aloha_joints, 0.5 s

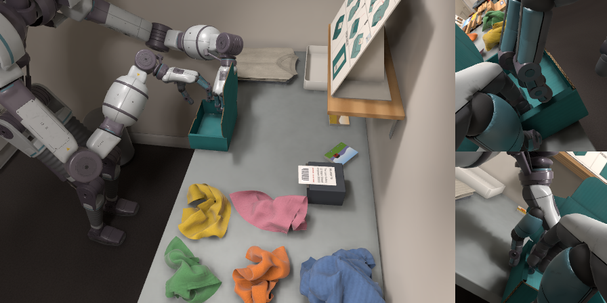R joints 49 10 -57 119 -22 -92 53, 614 125 886, 34 0 -94, 94 1 34, 62, tips 21 17 153, 30 99 154, 6 99 154. L joints 62 33 -36 91 77 -84 -54, 708 135 840, 0 0 -100, -3 100 0, 3, tips 22 -47 152, 29 -71 153, 6 -72 153. Torso joints 473. Base. Camera 1023 -957 1728, -19 68 -71, 98 21 -7
[1.083, 0.568, -0.623, 1.581, 1.351, -1.469, -0.949, 0.03, 0.022, -0.047, 0.152, 0.029, -0.071, 0.153, 0.006, -0.072, 0.153, 0.850, 0.169, -0.997, 2.071, -0.377, -1.611, 0.933, 0.52, 0.021, 0.017, 0.153, 0.030, 0.099, 0.154, 0.006, 0.099, 0.154, 0.473, 0.000, 0.000, 0.000]

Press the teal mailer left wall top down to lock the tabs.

[1.083, 0.568, -0.623, 1.581, 1.349, -1.469, -0.948, 0.00, 0.025, -0.076, 0.139, 0.029, -0.055, 0.146, 0.007, -0.061, 0.148, 0.838, 0.192, -0.995, 2.068, -0.365, -1.571, 0.933, 0.52, 0.021, 0.017, 0.153, 0.030, 0.099, 0.154, 0.006, 0.099, 0.154, 0.473, 0.000, 0.000, 0.000]
